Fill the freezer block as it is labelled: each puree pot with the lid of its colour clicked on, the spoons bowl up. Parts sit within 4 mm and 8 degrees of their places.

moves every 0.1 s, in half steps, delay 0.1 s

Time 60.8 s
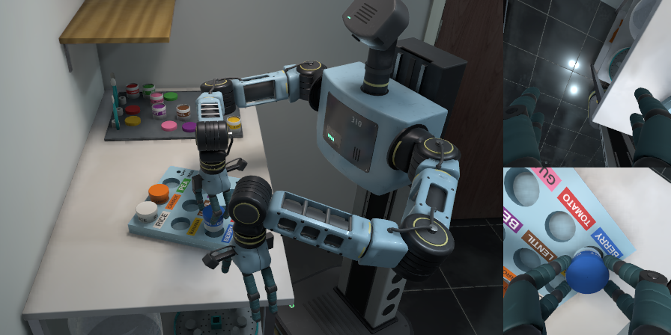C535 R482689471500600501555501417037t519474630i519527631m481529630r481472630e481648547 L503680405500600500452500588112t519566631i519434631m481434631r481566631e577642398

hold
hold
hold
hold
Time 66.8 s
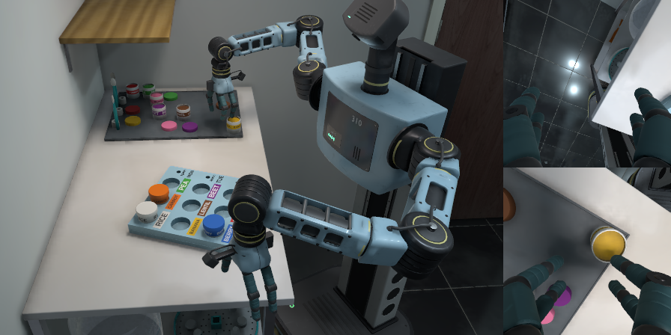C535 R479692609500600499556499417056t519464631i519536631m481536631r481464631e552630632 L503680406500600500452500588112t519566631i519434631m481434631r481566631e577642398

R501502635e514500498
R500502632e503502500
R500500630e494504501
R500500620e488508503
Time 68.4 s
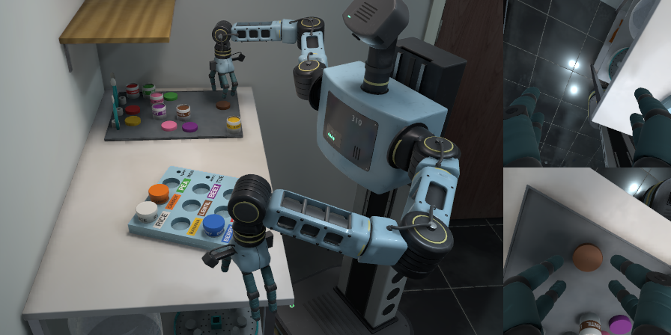C535 R479693649500600500556500417056t519464631i519536631m481536631r481464631e554632632 L503680406500600500452500588112t519566631i519434631m481434631r481566631e577642398

R504498498
hold
hold
R503508500
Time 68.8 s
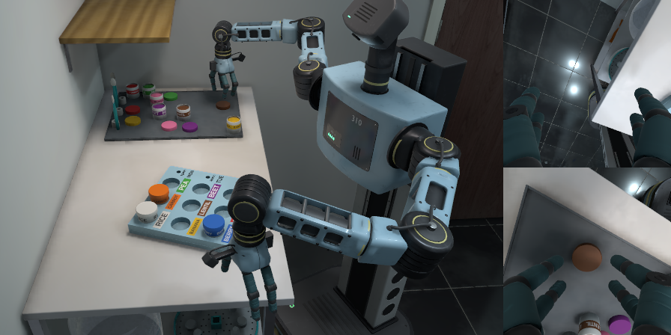C535 R479693649500600500556500417056t519464631i519536631m481536631r481464631e554632632 L503680406500600500452500588112t519566631i519434631m481434631r481566631e577642398

R501518498498502499500
R501538498
R501554498
R501560498
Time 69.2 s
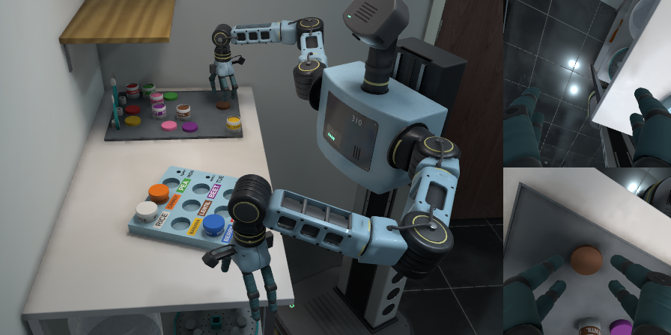C535 R479697649500600499555499416056t519464631i519536631m481536631r481464631e553632632 L503680406500600500452500588112t519566631i519434631m481434631r481566631e577642398

R501554498
R501540498
R503526500e496514502
R503512500e499512502
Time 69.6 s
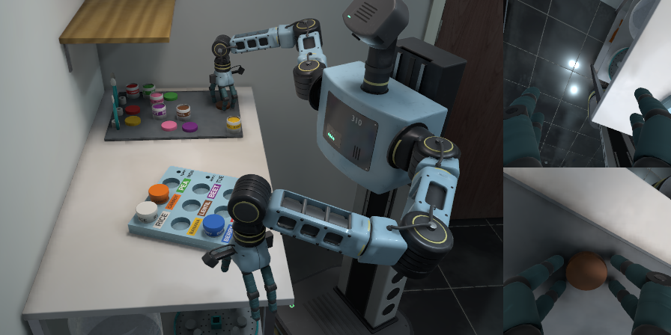C535 R479706649501600499555499416056t519464631i519536631m481536631r481464631e552633633 L503680406500600500452500588112t519566631i519434631m481434631r481566631e577642398

R503504500e500504500
Rt500500501e500502500
Ri500500501m500500501r500500501
hold
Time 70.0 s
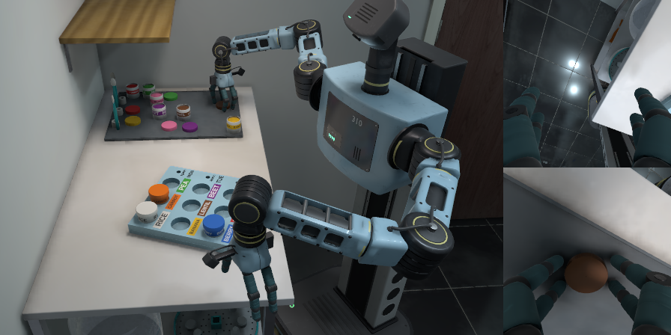C535 R479706649500600500555500416056t519464631i519536631m481536631r481464631e552634633 L503680405500600500452500588112t519566631i519434631m481434631r481566631e577642398

hold
Rt500512500i500488500m500488500r500512500
hold
Rt500512500i500488500m500488500r500512500
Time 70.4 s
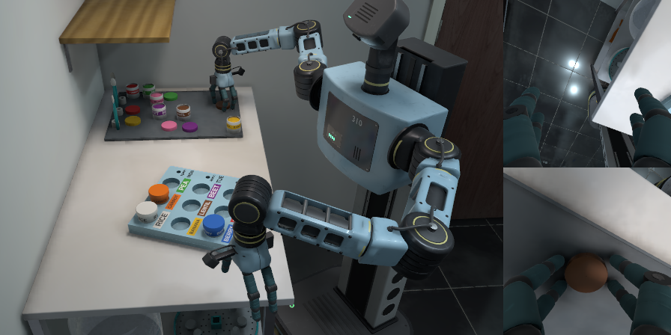C535 R479706649500600500555500416050t519467632i519533631m481533631r481467632e552634633 L503680405500600500452500588112t519566631i519434631m481434631r481566631e577642398

Rt500503499i500496499m500495499r500504499
Rt500505498i500491497m500490497r500510497
Rt500509497i500486496m500484496r500516496
hold
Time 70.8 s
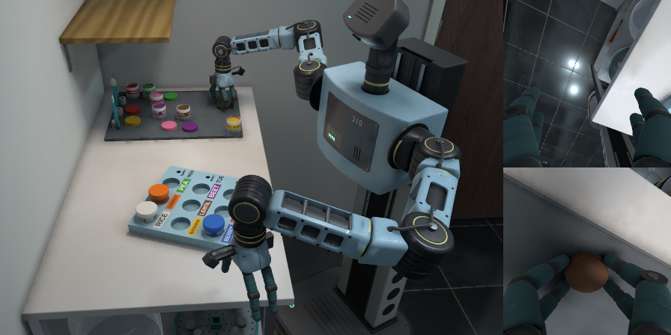C535 R479706649500600500555500416041t519471631i519528631m481529631r481470631e552634633 L503680405500600500452500588112t519566631i519434631m481434631r481566631e577642398

hold
R501490498
R497474495
R481450485
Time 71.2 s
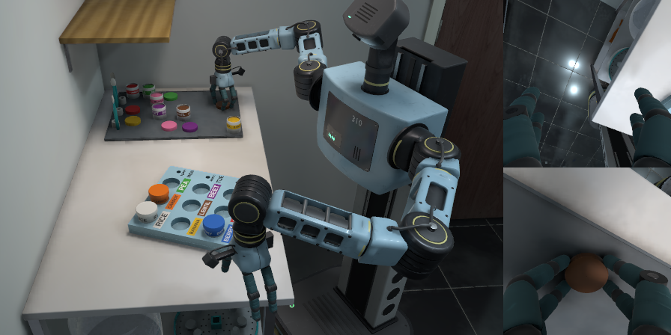C535 R479706649500600500555500416039t519472630i519527631m481528631r481471631e552634633 L503680406500600500452500588112t519566631i519434631m481434631r481566631e577642398

R462434470
R437428453
R417434440
R403452432e412512495
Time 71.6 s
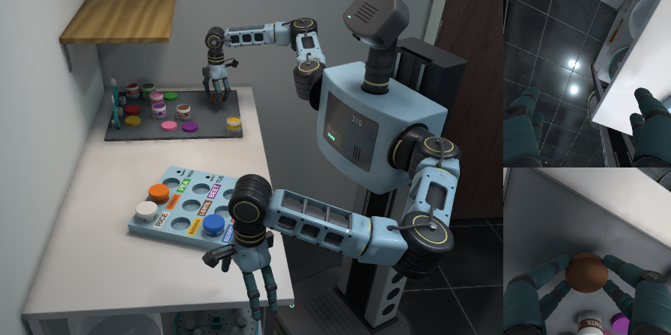C535 R471695643500600500555500416039t519472630i519527631m481528631r481471631e548633633 L503680406500600500452500588112t519566631i519434631m481434631r481566631e577642398

R396472426
R396488426
R403494429
R423498442
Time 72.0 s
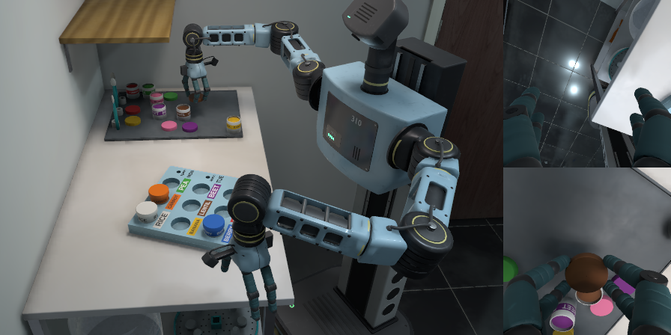C535 R453691631501600499555499416039t519472630i519527631m481528631r481471631e532635631 L503680406500600500452500588112t519566631i519434631m481434631r481566631e577642398

R448498459
R472498478
R490498490
R500498497
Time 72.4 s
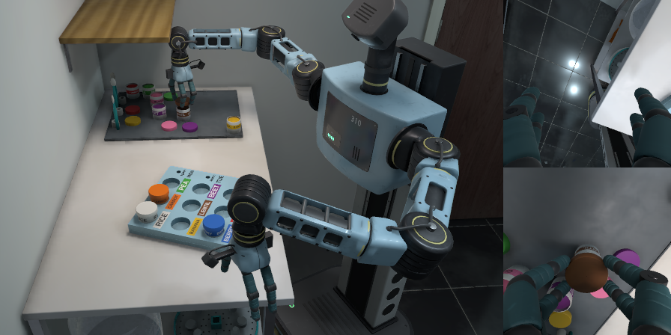C535 R444691625501600499555499416039t519472630i519527631m481528631r481471631e521637628 L503680406500600500452500588112t519566631i519434631m481434631r481566631e577642398

hold
hold
hold
R504510498502498501500t500509498i500485496m500483495r500518495
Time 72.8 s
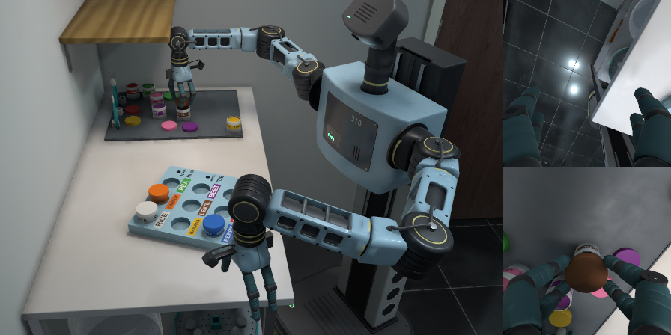C535 R444691624500600499555499416039t519472630i519527631m481528631r481471631e521638628 L503680406500600500452500588112t519566631i519434631m481434631r481566631e577642398

R504520498t500512498i500482495m500480494r500522494
R504526498m500479494
R504526498i500481495
R504524498t499511497r500522493
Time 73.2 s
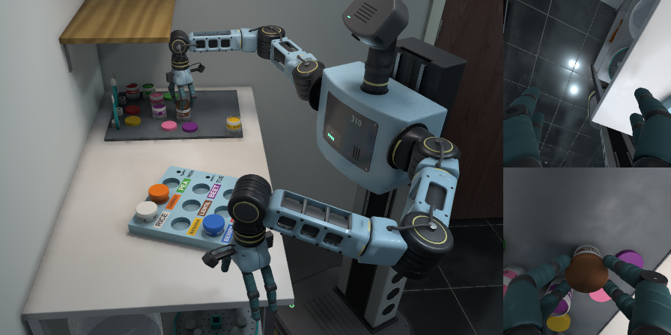C535 R444694624500600500556500417038t519473631i519527630m481528631r481471631e521637628 L503680406500600500452500588112t519566631i519434631m481434631r481566631e577642398

R503522500
R503522500
R503522500
R503526500
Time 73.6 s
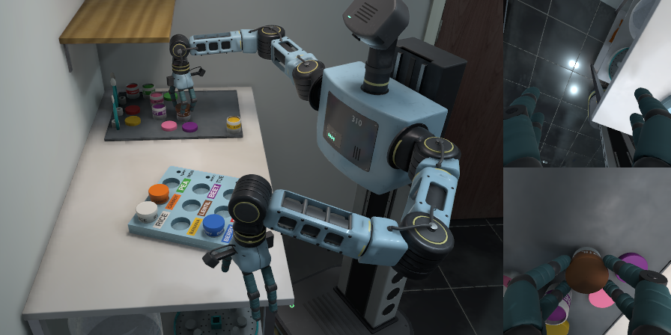C535 R444697624499600500555500417038t519473630i519527631m481528631r481471631e521637628 L503680405500600500452500588112t519566631i519434631m481434631r481566631e577642398

R500530500
R500530500
R502526501t500512497r500522494
R500518503
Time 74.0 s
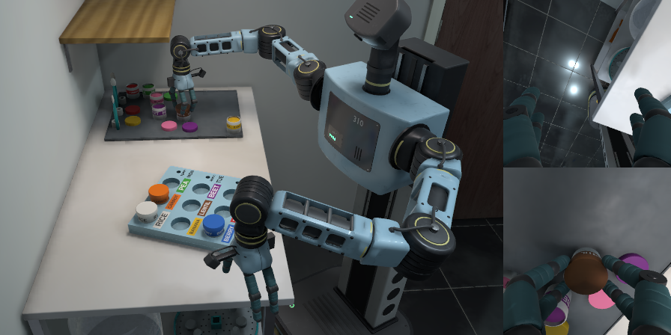C535 R444698624499600500555501417037t519472630i519525630m481527630r481470630e521637628 L504680405500600500452500588112t519566631i519434631m481434631r481566631e577642398

R500506503
R500486503
R502468501
R502458501
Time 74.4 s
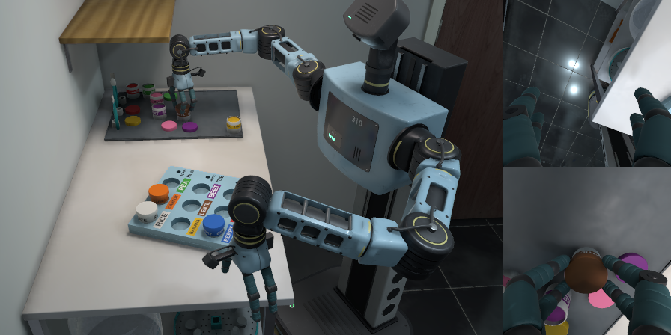C535 R444697624500600500556500417038t519472630i519526630m481527630r481471630e521638628 L503680406500600500452500588112t519566631i519434631m481434631r481566631e577642398

R504456498
R504470498i500481494m500479494
R504484498
hold
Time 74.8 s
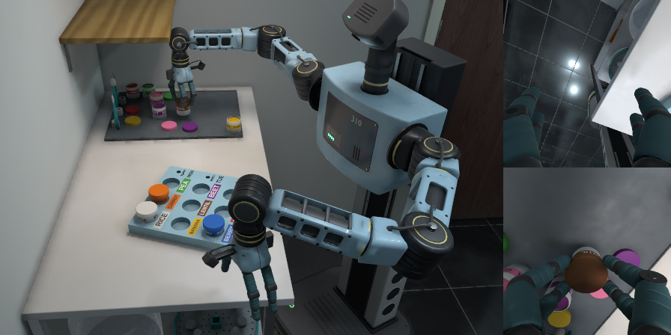C535 R444691624500600500556500417038t519473630i519526630m481528631r481471630e521637628 L503680406500600500452500588112t519566631i519434631m481434631r481566631e577642398

hold
hold
hold
R516496492
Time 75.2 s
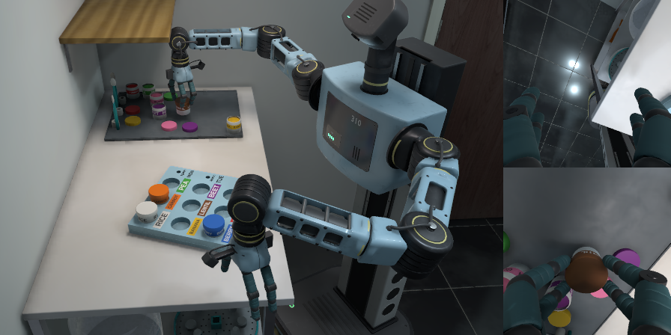C535 R444691624500600500556500417038t519473630i519526630m481528631r481471630e521637628 L503680406500600500452500588112t519566631i519434631m481434631r481566631e577642398

R531496483e525500510
R555496462
R571494439
R572492409
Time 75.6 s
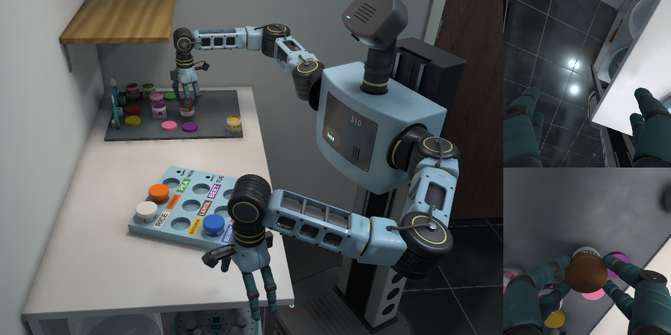C535 R450690621500600500556501417038t519473630i519526630m481528631r481471630e525636629 L503680406500600500452500588112t519566631i519434631m481434631r481566631e577642398

R563492387
R550492371
R539494366e477510494
R529494363
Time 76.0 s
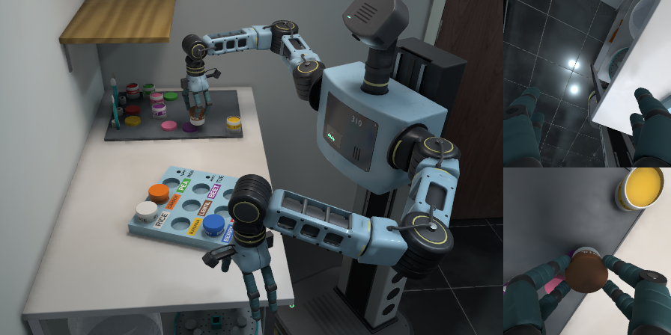C535 R460689602499600501555501417038t519473630i519526630m481528631r481471630e531634631 L503680406500600500452500588112t519566631i519434631m481434631r481566631e577642398

R523494360
R519494360
R514496359
R511496359
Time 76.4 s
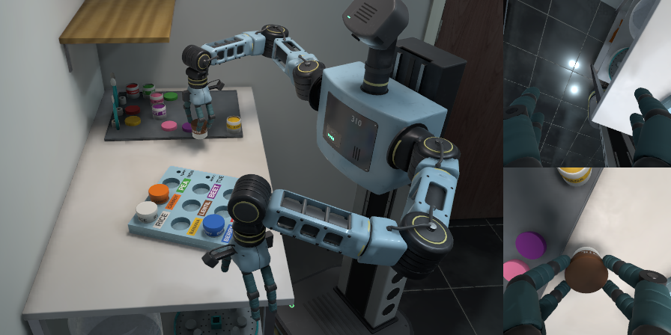C535 R463689578500600501555501417038t519473630i519526630m481528631r481471630e523637629 L503680406500600500452500588112t519566631i519434631m481434631r481566631e577642398

R509498359
R506498360
R506498360
R504498361e405528410
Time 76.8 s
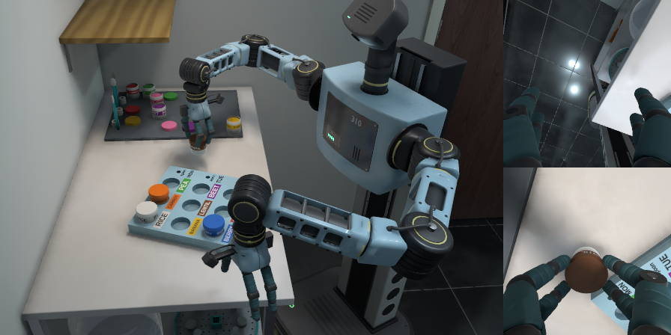C535 R464688554500600501555501417038t519473630i519526630m481528631r481471630e507642620 L503680406500600500452500588112t519566631i519434631m481434631r481566631e577642398

R503498360
R503498360
R503500360
R503500360
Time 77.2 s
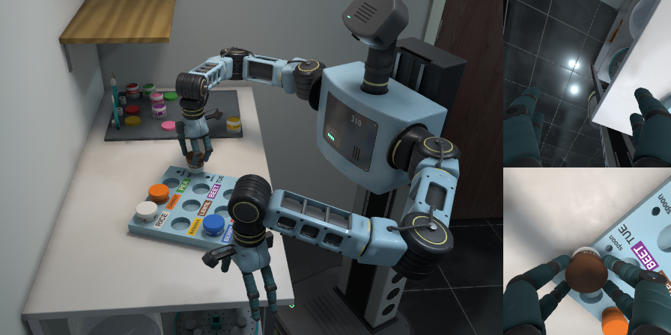C535 R464688530500600501556501417038t519473630i519526630m481528631r481471630e491647603 L503680406500600500452500588112t519566631i519434631m481434631r481566631e577642398

R502498362
R502498367
R503498376
R502498400
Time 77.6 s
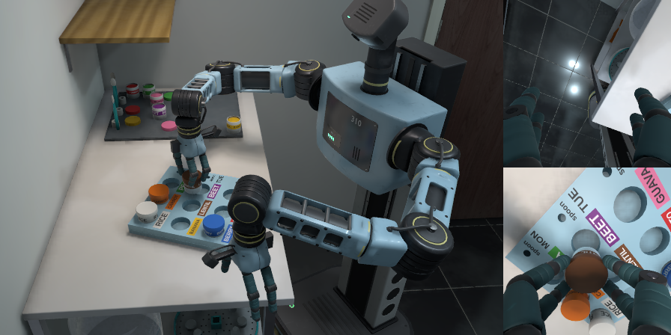C535 R465688507501600501556501417038t519473630i519526630m481528631r481471630e482649582 L503680405500600500452500588112t519566631i519434631m481434631r481566631e577642398

R501500430
R501500463
hold
hold
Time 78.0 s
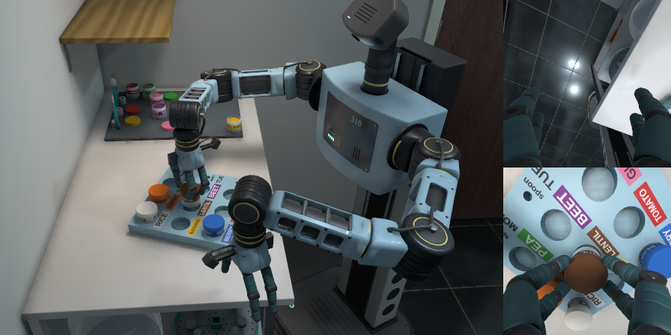C535 R465689495500600501556501417038t519473630i519526630m481528631r481471630e479649568 L503680405500600500452500588112t519566631i519434631m481434631r481566631e577642398

R500498503499500502500
hold
hold
R502506501
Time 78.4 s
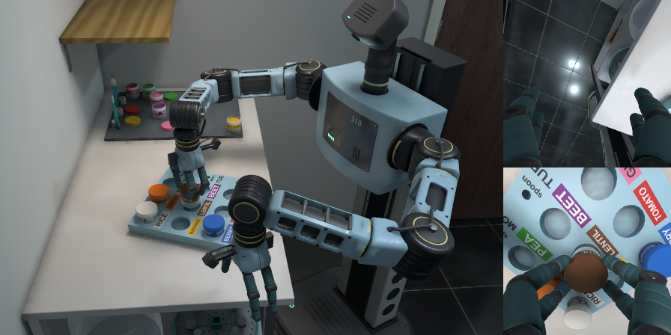C535 R465689495500600500556500417038t519473630i519526630m481528631r481471630e479649568 L503680405500600500452500588112t519566631i519434631m481434631r481566631e577642398

R502516504
R502524504
R502528504
R502528501
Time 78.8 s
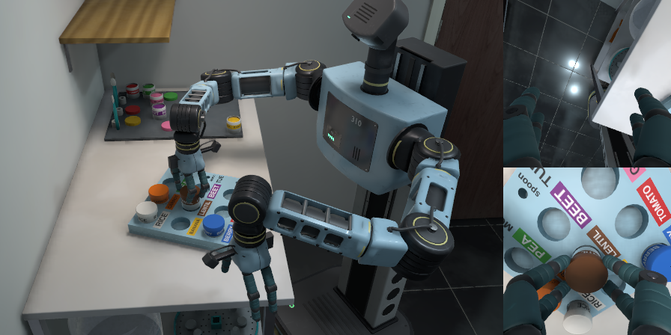C535 R465691495500600500556500417038t519473630i519526630m481528631r481471630e480650569 L503680405500600500452500588112t519566631i519434631m481434631r481566631e577642398

R502526501
hold
hold
R502500501
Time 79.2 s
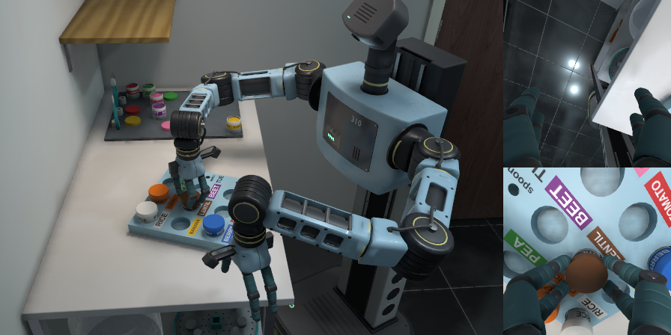C535 R465695495500600500556500417038t519473630i519526630m481528631r481471630e480652569 L503680405500600500452500588112t519566631i519434631m481434631r481566631e577642398

hold
hold
Rt499511498m500479493r500521495
hold
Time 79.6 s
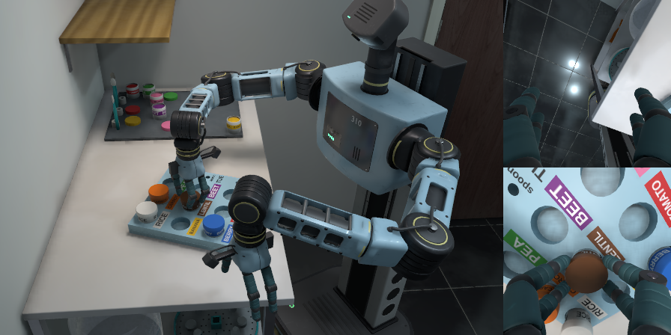C535 R465695495500600500556500417038t519473630i519526630m481527631r481471630e480652569 L503680405500600500452500588112t519566631i519434631m481434631r481566631e577642398

R500500503
hold
hold
R502502501t500506499i500490498m500489498r500511498
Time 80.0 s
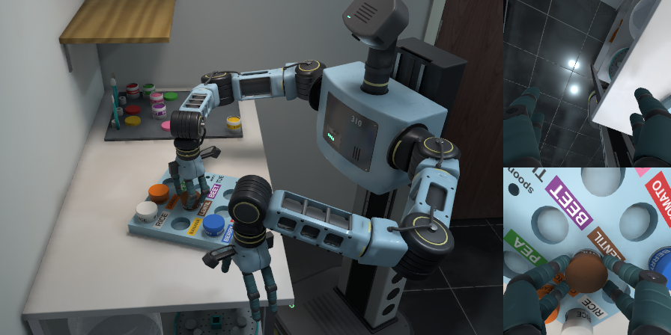C535 R464695495500600500556500417038t519472630i519526630m481527630r481471631e480652569 L503680405500600500452500588112t519566631i519434631m481434631r481566631e577642398

Rt500500499i500499500m500499500r500499500
Rt500498500i500502500m500502500r500498500
Rt500496500i500504500m500504500r500496500
Rt500494501i500508500m500507500r500494500
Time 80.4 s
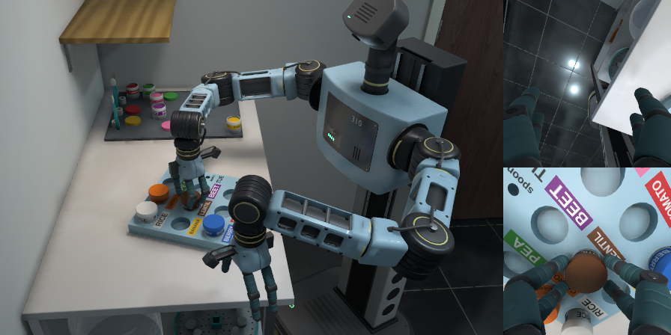C535 R465696495500600500556500417042t519470630i519528631m481529631r481468631e480652569 L503680405500600500452500588112t519566631i519434631m481434631r481566631e577642398

Rt500493500i500509500m500508500r500494500
Rt500496500i500506500m500505500r500497500
hold
hold
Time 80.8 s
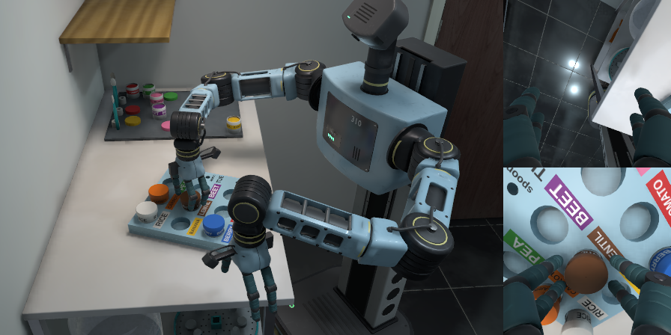C535 R464696495500600500556500417056t519463631i519536631m481536631r481463631e480652569 L503680405500600500452500588112t519566631i519434631m481434631r481566631e577642398

hold
R502484501
R502472501
R502462501
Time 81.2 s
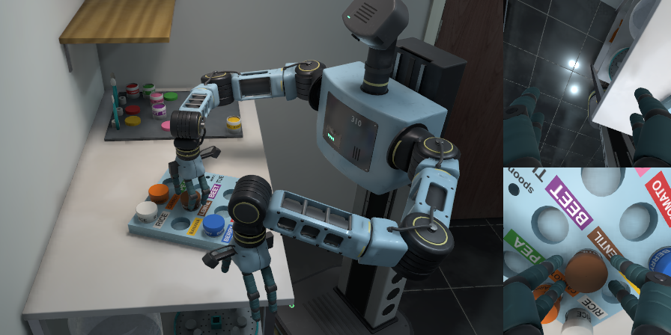C535 R464695495500600500556500417057t519463631i519536631m481536631r481463631e480652569 L503680405500600500452500588112t519566631i519434631m481434631r481566631e577642398

R503462502
R502472501
hold
R502494501
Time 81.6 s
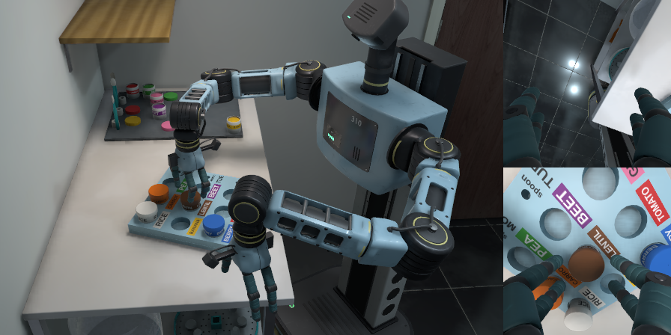C535 R465689495499600500556500417057t519463631i519536631m481536631r481463631e480650569 L503680405500600500452500588112t519566631i519434631m481434631r481566631e577642398

hold
hold
hold
B498497502
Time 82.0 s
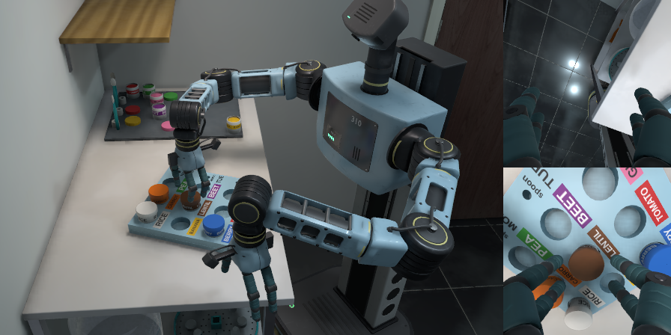C535 R465689495500600500556500417057t519463631i519536631m481536631r481463631e480650569 L503680405500600500452500588112t519566631i519434631m481434631r481566631e577642398

B493490509
B487479519
B480468529
B474459537
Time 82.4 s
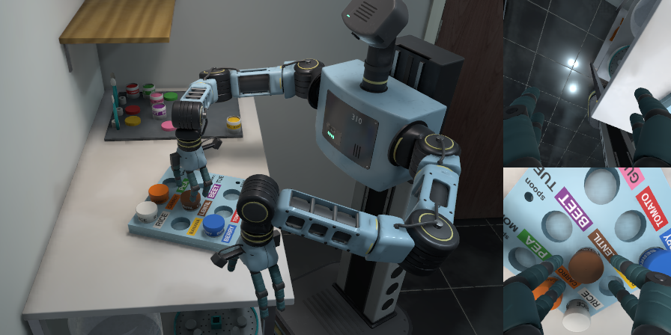C535 R466689496499600501559501419057t519463631i519536631m481536631r481463631e479650571 L508680408500600501449500586112t519566631i519434631m481434631r481566631e581642402

B470452543
B467447547
B466445549
B467446549
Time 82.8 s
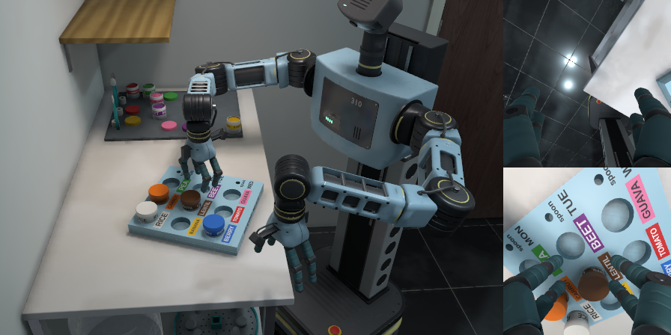C535 R471689506499600500569501427057t519463631i519536631m481536631r481463631e474650580 L524680424500600500438500579112t519566631i519434631m481434631r481566631e596642425

B469449546
B472455541
B476462534
B482472526
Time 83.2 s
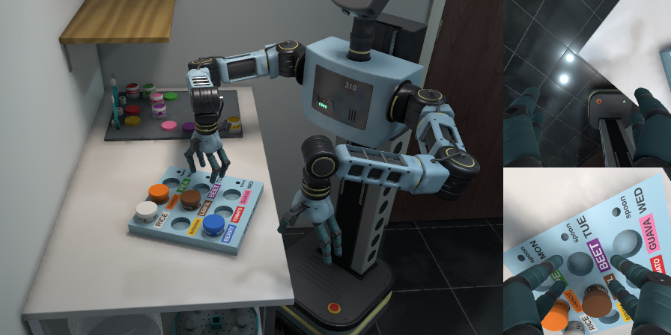C535 R475689515500600500578500437057t519463631i519536631m481536631r481463631e468650588 L538679441500600500428500570112t519566631i519434631m481434631r481566631e610642452

B489482516
hold
hold
hold
